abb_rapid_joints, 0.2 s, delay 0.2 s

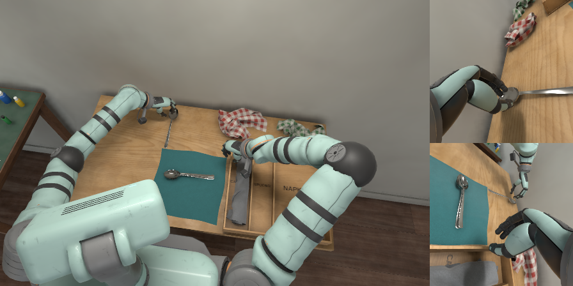R joints 129 61 -146 117 52 2 56, 470 -169 107, 0 0 -100, 57 82 0, 20, tips 13 23 104, 17 56 106, 3 55 105. L joints 63 31 -38 60 93 -63 -15, 657 103 44, 8 -11 -99, -58 80 -14, 16, tips 13 -25 104, 18 -54 105, 3 -54 105. Torso joints 221. Base. Camera 52 -138 985, 47 3 -88, 14 -99 3
T_ROB_R: MoveAbsJ [129.1,60.8,-146.4,117.2,52.0,1.6,55.5], vmax, fine, tool0;
T_ROB_R: g_MoveTo 19.8;
T_ROB_R: Set_thumb [12.5,23.1,104.3];
T_ROB_R: Set_index [17.3,55.7,105.6];
T_ROB_R: Set_middle [3.0,55.2,105.1];
T_ROB_L: MoveAbsJ [62.6,31.0,-37.7,60.1,92.8,-63.0,-15.2], vmax, fine, tool0;
T_ROB_L: g_MoveTo 16.4;
T_ROB_L: Set_thumb [13.0,-24.9,104.5];
T_ROB_L: Set_index [17.6,-54.0,105.2];
T_ROB_L: Set_middle [3.4,-53.8,104.8];
Set_torso [220.9];
Set_base [0.0,0.0,0.0];

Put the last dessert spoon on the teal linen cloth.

T_ROB_R: g_MoveTo 19.9;
T_ROB_R: Set_thumb [12.3,23.0,104.2];
T_ROB_R: Set_index [17.3,55.6,105.6];
T_ROB_R: Set_middle [3.0,55.3,105.1];
T_ROB_L: MoveAbsJ [62.4,30.4,-37.6,59.1,92.7,-62.4,-16.4], vmax, fine, tool0;
T_ROB_L: g_MoveTo 16.6;
T_ROB_L: Set_thumb [12.9,-24.4,104.0];
T_ROB_L: Set_index [17.5,-54.2,105.4];
T_ROB_L: Set_middle [3.4,-54.2,105.3];
